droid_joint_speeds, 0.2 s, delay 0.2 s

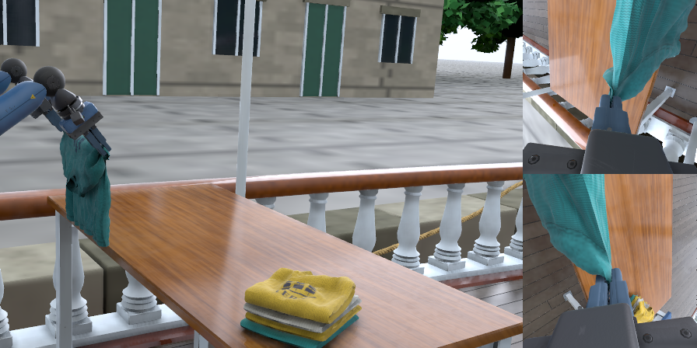R joints 1 -9 136 0 -88 -90, 474 -220 320, 62 0 -78, 78 -1 62, 6. L joints 1 -9 135 1 -88 -91, 480 215 320, 63 -2 -78, -78 1 -63, 2. Torso joints 836. Base. Camera -79 -1856 612, 53 82 -20, 85 -53 6

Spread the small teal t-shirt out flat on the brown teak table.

[0.01, -0.11, -0.37, 0.02, 0.39, 0.00, 0.92, -0.01, -0.10, -0.37, 0.00, 0.35, 0.00, 1.00, 0.000, 0.000, 0.000, 0.00]
